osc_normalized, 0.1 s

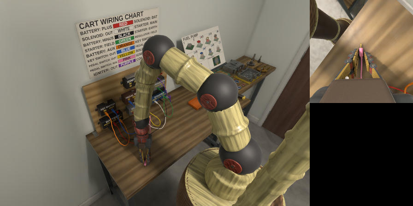R 441 24 903, -18 12 -98, 84 53 -9, 20. Camera 45 434 1833, 47 -59 -65, -78 -63 1

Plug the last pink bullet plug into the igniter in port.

[-0.003, 0.001, -0.001, 0.000, 0.000, 0.000, 0.69]
